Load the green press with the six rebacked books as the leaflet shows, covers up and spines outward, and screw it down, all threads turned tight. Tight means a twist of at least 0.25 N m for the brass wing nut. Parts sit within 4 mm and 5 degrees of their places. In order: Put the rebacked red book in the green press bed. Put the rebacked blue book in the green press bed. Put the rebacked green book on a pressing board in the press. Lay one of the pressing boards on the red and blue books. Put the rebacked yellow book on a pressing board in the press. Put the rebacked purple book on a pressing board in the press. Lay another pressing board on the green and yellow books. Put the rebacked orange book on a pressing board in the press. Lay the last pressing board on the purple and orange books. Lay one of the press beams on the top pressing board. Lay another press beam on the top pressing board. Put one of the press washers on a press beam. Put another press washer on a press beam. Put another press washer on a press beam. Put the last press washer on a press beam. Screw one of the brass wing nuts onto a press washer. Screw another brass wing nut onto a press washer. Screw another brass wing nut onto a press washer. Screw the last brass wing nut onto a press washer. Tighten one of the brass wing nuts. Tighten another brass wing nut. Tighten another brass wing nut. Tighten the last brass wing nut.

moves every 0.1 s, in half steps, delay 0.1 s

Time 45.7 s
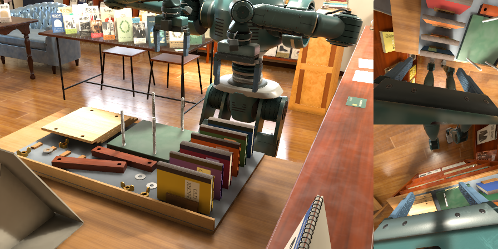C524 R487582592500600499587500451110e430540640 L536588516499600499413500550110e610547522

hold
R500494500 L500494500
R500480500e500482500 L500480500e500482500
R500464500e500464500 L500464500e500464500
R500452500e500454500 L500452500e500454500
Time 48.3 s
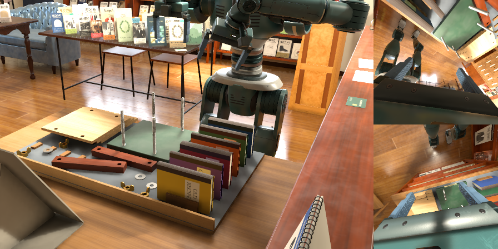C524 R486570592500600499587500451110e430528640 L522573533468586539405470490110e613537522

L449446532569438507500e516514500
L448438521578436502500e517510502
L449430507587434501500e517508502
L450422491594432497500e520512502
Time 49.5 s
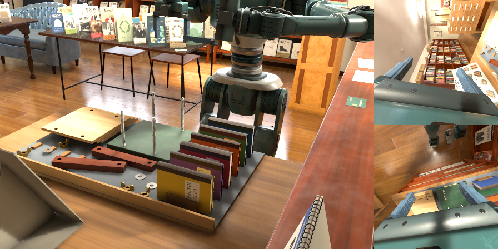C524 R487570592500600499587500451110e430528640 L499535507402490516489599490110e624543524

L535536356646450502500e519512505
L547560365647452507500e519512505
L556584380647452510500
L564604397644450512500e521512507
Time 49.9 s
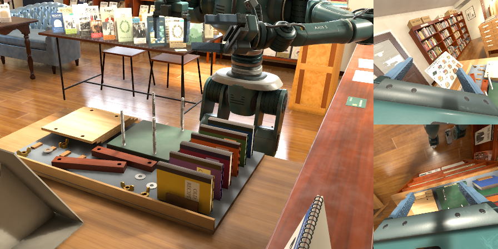C524 R487570592500600499587500451110e430528640 L507544477405495470473558577110e628545525

L571614419641448514500e522512508
L577624443638444517500e518510506
L577624465632442516500e519508508
L578614480623438511500e511504504
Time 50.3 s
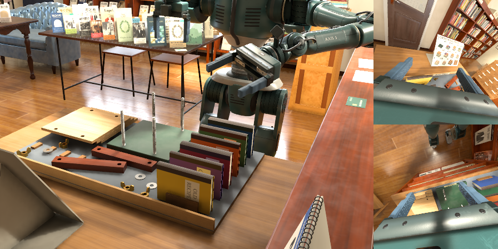C524 R487570592500600499587500451110e430528640 L522568462420530448440466573110e632547527

L577592491608440505500e507498502
L574570501591442500500
L569554510580446496500
L562540520575450495500
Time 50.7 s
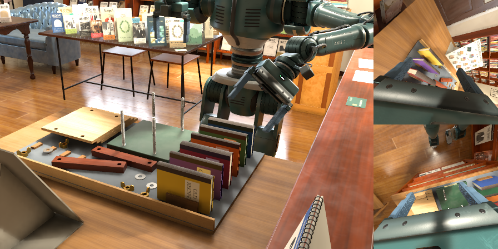C524 R486570592500600499587500451110e431528641 L538587461440566454426433501110e634548528

L557532531571452493500
L552524538565456492500
L546516543559460492500
L540510545554464491500
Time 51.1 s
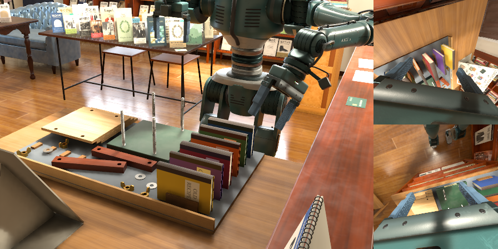C524 R486570592500600499587500451110e431528640 L550593467455586475433450446110e634546528

L534504544548468490500
L530498542544472491500
L526496540539476492500
L524494534534480491500
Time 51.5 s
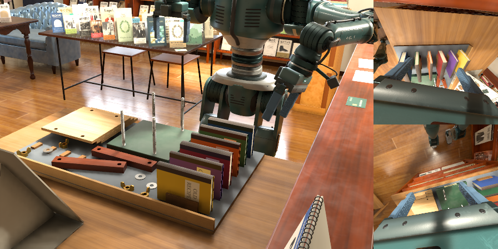C524 R486570592500600499587500451110e431528640 L557594477464593498446477419110e634545527

L521494530527484492500
L514492525521488494500
L512494519516492495500
L507494512512494496500
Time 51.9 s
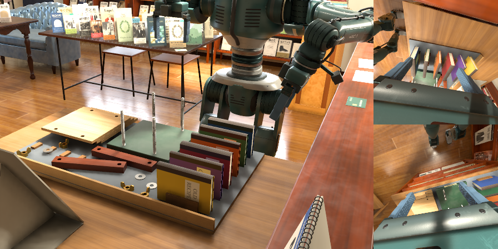C524 R486570592500600499587500451110e431528640 L561592482468594511455495411110e634544527

L503498508
hold
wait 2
R502500499
R507500499502502496500
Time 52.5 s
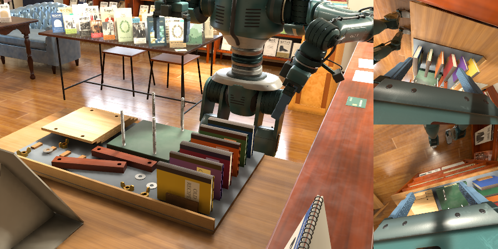C524 R487570592500600499587500451110e431528640 L562592484469594514457499410110e634544527

R520502500503504490500
R533502500504506482500e501502494
R546500497506508475500e501500492
R558496496509514470500e503498488
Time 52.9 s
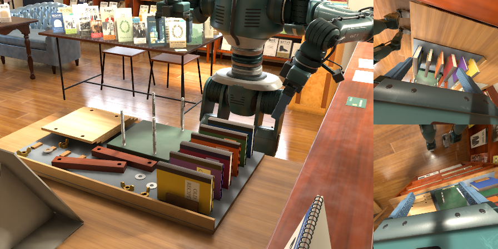C524 R490570591506600501586495448110e431529639 L562592484469594514457499410110e634544527

R572492495513518462500e505500484
R583484493517522456500e504502482
R591474490520526451500e504504479 L500498500
R596462483524532446500e506506478
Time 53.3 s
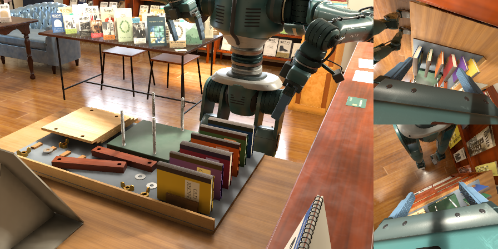C524 R505569590533594508575479437110e431528636 L562592484469594514456499410110e634544527

R600448475530538441500e507508474
R601436464538544438500e506510472
R596422451545550434500e508512471
R585412434552554434500e509510470
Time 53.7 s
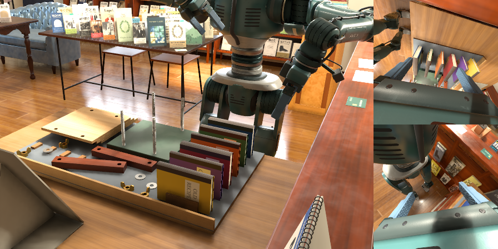C524 R526558586570571512544471415110e433530630 L562592484469594514456499410110e634544527

R569406413560558433500e509512470
R550408392567562433500e511514469
R530416373574566432500e513516467
R508432354582568433500e514516466
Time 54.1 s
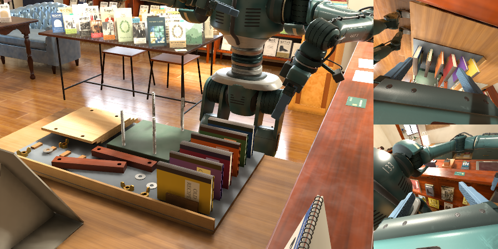C524 R541539569596528498497502400110e435531623 L562592484469594514456499410110e634544527

R484454340588568434500e517516464
R462480334594570435500e517516466
R443510336596570435500e519522465
R429536347599568435500
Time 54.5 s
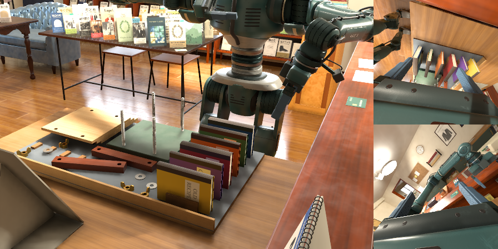C524 R539529537590497457470567432110e439534616 L562592484469594514456499410110e634544527

R419562363602568433500
R416580386604568432500e516516475
R418594414604566432500e519516472
R423600443601564431500e516518478
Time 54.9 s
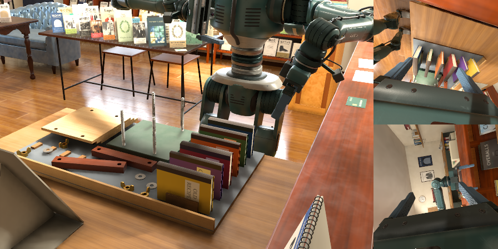C524 R524540508559507420498600507110e443537610 L562592484469594514456499410110e634544527

R435600472598564431500e514514482
R449596497594562432500
R466586519589560435500
R481574538586556441500
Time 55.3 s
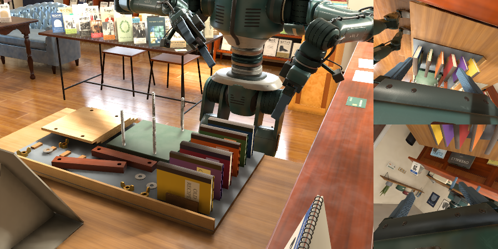C524 R510560500534545418557559557110e446540605 L562592484469594514456499410110e634544527

R495562552582550446500
R504548560580546453500
R514534563575540459500
R519522564569534464500
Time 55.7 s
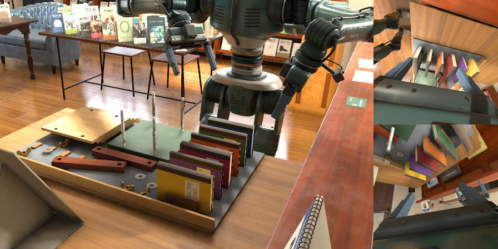C524 R508574510533576444589495545110e448542603 L562592484469594514456499410110e634544527

R519514564562530469500
R520506561557524476500
R519498556549518482500
R516494546542514485500
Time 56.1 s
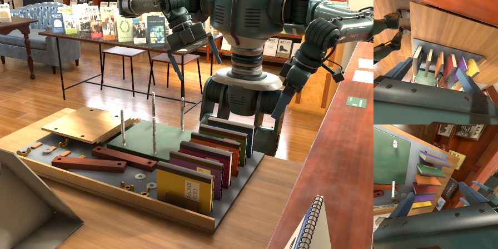C524 R512577523542587474591460514110e450542601 L562592484469594514456499410110e634544527

R511494537531510488500
R509494528524506492500
R506496521516504495500
R503498510510502497500
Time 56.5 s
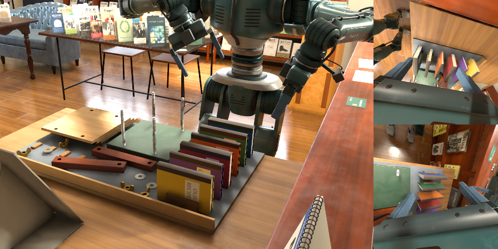C524 R515576531549587492587451495110e451543600 L562592484469594514456499410110e634544527

hold
hold
R502500499
B503497500
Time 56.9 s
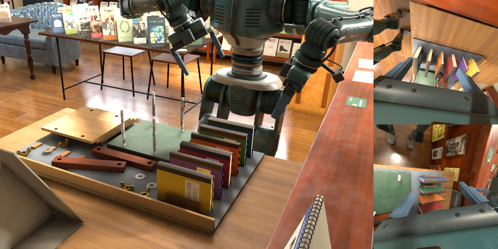C524 R515575533550587495586450492110e451543600 L562592484469594514456499410110e634544527

B508491500
R497500500 B515483500
L494500499502500499500 B522477499
B527471499
